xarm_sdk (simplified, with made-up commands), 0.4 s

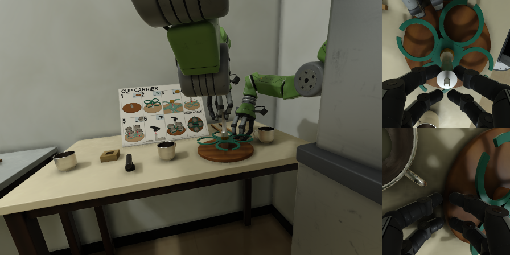R 468 -72 822, -23 39 -89, -46 76 46, 7, tips 18 -12 146, 18 11 146, -18 11 146, -18 -11 147. L 406 43 943, 1 0 -100, -99 -16 -1, 15, tips 18 16 147, 18 -15 147, -18 -11 146, -18 10 147. Base. Camera -211 277 1080, 95 -19 -26, -22 -97 -8
right.set_servo_cartesian([468.0, -71.5, 822.3, 152.7, 0.3, -148.6])
right.set_gripper_position(50)
right.move_thumb(18.4, -11.9, 146.5)
right.move_index(18.4, 11.5, 146.5)
right.move_middle(-18.4, 10.7, 145.9)
right.move_ring(-18.4, -11.4, 146.8)
left.set_servo_cartesian([405.5, 42.5, 942.8, -179.7, -0.1, -80.6])
left.set_gripper_position(101)
left.move_thumb(18.2, 16.1, 146.6)
left.move_index(18.4, -14.9, 146.8)
left.move_middle(-18.4, -11.1, 146.3)
left.move_ring(-18.4, 9.6, 146.8)
base.move(0.0, 0.0, 0.0)

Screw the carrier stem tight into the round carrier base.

right.set_servo_cartesian([467.1, -71.9, 818.6, 153.0, 0.4, -148.6])
right.set_gripper_position(28)
right.move_thumb(18.4, -12.0, 146.3)
right.move_index(18.4, 7.7, 145.8)
right.move_middle(-18.4, 11.6, 146.3)
right.move_ring(-18.4, -11.0, 146.0)
left.set_servo_cartesian([405.4, 42.2, 941.7, -179.8, -0.1, -80.7])
left.set_gripper_position(59)
left.move_thumb(18.2, 10.6, 144.5)
left.move_index(18.4, -7.3, 143.8)
left.move_middle(-18.4, -1.4, 143.2)
left.move_ring(-18.4, -2.5, 142.7)
base.move(0.0, 0.2, 0.0)
